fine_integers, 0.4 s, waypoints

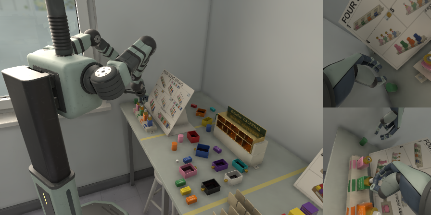R 523 7 91, 1 1 -100, 97 26 1, 0, tips 14 33 89, 16 41 90, 6 38 55, -8 35 49. L 644 138 125, 0 0 -100, -86 50 0, 22, tips 12 -22 104, 20 -57 106, 5 -57 105, -8 -33 56. Base. Camera -420 -781 708, 74 50 -46, 57 -82 2
52284,718,9090,19088,24922,132,0,1430,3264,8880,1645,4121,8962,580,3753,5452,-842,3487,4887,64403,13757,12538,15648,-27172,22,2219,1240,-2178,10450,1984,-5658,10557,524,-5656,10546,-837,-3340,5565,0,0,0

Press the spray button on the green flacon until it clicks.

52247,639,9501,19106,24947,-24,858,1435,2281,9205,1442,5645,9180,581,3555,5966,-842,3314,5475,64629,13811,12401,15644,-27168,-2,2209,1236,-2161,10452,1982,-5665,10555,518,-5706,10576,-840,-3340,5518,3,22,0
